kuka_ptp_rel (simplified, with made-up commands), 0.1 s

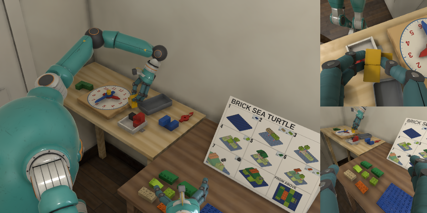R joints 32 60 42 103 -54 90 -143, 444 -342 225, 30 91 -28, 95 -28 13, 126, tips 0 -75 146, 12 74 147, -12 74 147. L joints 132 79 -103 89 -50 104 132, 449 300 135, -52 -8 -85, -14 99 0, 21, tips 0 18 145, 12 -20 146, -12 -20 146. Torso joints 338. Base. Camera 182 -974 1013, 24 78 -58, 96 -29 1

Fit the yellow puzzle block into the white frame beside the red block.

L: PTP_REL {A1 -0.09, A2 0.27, A3 0.10, A4 0.35, A5 1.54, A6 -1.84, A7 4.01}
L: GRIP(5.8)
